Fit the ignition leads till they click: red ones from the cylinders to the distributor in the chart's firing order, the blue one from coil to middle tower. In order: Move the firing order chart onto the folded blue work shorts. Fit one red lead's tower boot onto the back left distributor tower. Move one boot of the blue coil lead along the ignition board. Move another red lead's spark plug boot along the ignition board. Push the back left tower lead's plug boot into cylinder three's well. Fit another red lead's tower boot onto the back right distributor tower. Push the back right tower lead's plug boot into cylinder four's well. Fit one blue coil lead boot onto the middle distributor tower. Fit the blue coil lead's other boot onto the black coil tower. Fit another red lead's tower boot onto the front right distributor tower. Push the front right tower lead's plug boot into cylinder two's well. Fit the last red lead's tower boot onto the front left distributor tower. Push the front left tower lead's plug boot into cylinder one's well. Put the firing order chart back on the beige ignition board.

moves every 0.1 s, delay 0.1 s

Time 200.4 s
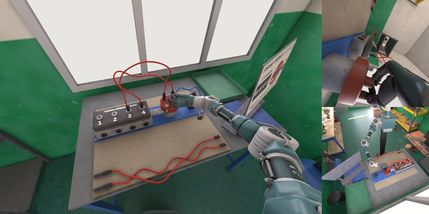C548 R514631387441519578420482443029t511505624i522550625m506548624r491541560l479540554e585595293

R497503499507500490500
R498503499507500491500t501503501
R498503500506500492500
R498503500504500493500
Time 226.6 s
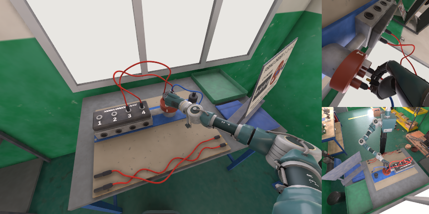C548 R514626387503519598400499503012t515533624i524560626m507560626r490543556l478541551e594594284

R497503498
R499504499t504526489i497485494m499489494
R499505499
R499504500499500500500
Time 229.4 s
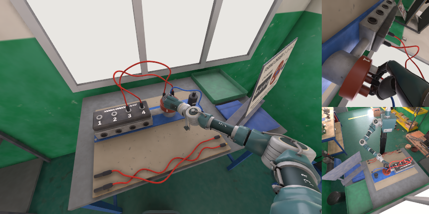C548 R513633387503524597400499503012t513534623i523561626m506560625r490543556l478541551e593596285

hold
Rt504528488
hold
R500501499500500500500t503522492i499488496m499489495
Rt501508498i500496499m500496499
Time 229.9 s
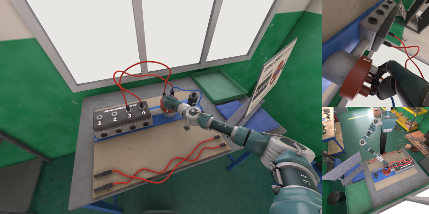C548 R513633388503524597400499503012t513534623i522561626m506560625r490543556l478541551e592597285

Rt500499500i500501500m500501500
Rt500499500i500501500
R499501499t501498500i500502500m500502500
Rt501498500i500502500m500502500
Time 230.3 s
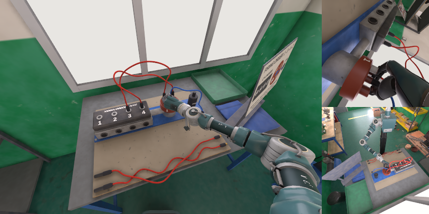C548 R514633387503524597400499503016t512532624i523563626m506562626r490543556l478541551e592597284

Rt501495500i500505500m500506500r500499501l500499501
Rt501493500i500507499m500507499r500499502l500499504
Ri501506499r500498506l500499503
R499498499t501497501i501502500m500502500r500499504l501499506
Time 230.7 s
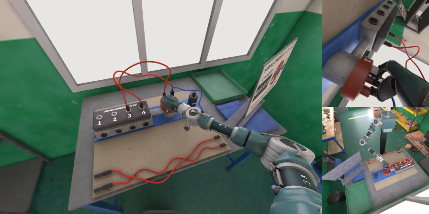C548 R514634387503524597400499503026t513527624i523568626m506568625r490542557l478541553e592597284

Rr500497504
Rr500498503l501499504
R499498497t501500500r500499503
R498495493
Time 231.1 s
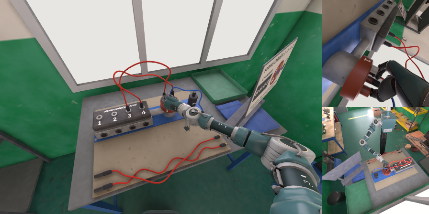C548 R514633387503524597400499503031t514524625i524570626m506570625r490539563l479539559e593597284

R498491489r500501502
R498488485e510485500
R499485482
R499479478
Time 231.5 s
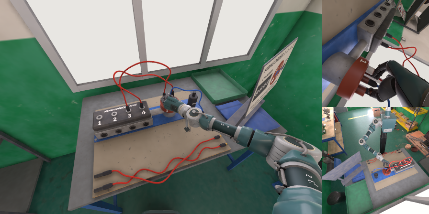C548 R513630383503524597400499503031t515524624i524570626m506570625r490540565l479539559e595594284

R499475474
R501474468
R504476462
R509481455
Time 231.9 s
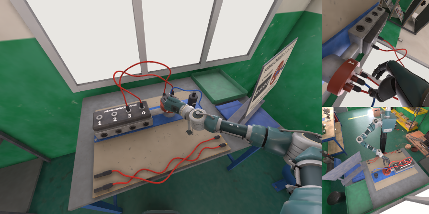C548 R514621373503524597400499503031t515524624i524570626m506570625r490540566l479539560e602585282

R514487452500500501500
R517494462499502505500e520496469
R516500477498505510500
R513505490497507514500
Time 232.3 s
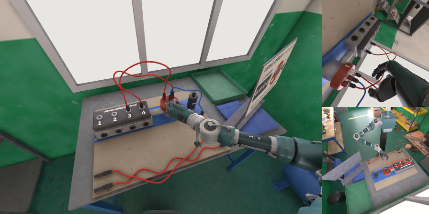C548 R519615355503524597400496504031t515524624i524570626m506570625r490540566l479539560e611580271

R511506495496508516500
R511507498496508517500
R511508499497508518500
R513509501497509518500
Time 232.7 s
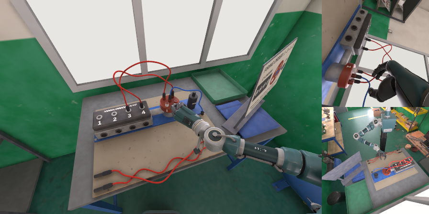C548 R525618352507531595405474516031t515524624i524570626m506570625r490540566l479539560e613585263

R513509501496509517500
R513510502496508517500e500507492
R513510502496508517500e499507493
R513510502496508517500e499507493
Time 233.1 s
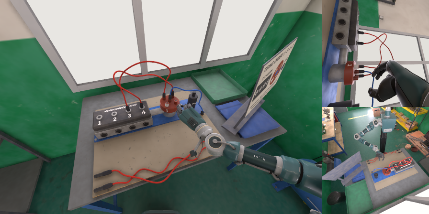C548 R531622353510539592417452529031t515524624i524570626m506570625r490540566l479539560e613590259

R513510502496508517500e498508494
R513510502496508518500e498507494
R514511502496509518500e498507495
R514510502497509517500
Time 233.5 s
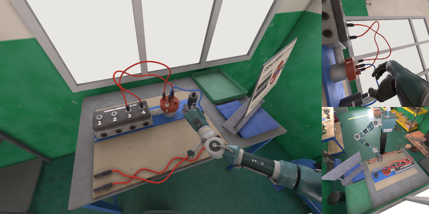C548 R537627354510547588436435541031t515524624i524570626m506570625r490540566l479539560e612593256

R514510502496508517500
R514510502496508517500
R514510502496509517500
R514511502496509517500
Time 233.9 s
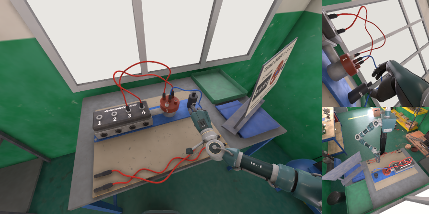C548 R544632355507554584460424552031t515524624i524570626m506570625r490540566l479539560e612596254

R514510503496508517500
R514510502496508517500
R514510502496508517500
R514510502496508517500
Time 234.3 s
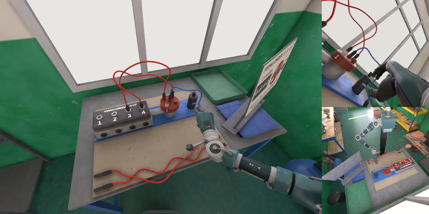C548 R550637357503560580486421560031t515524624i524570626m506570625r490540566l479539560e611599252

R514510502496509517500e499502499
R514510502496509517500
R514510502496508517500
R515511502496508517500
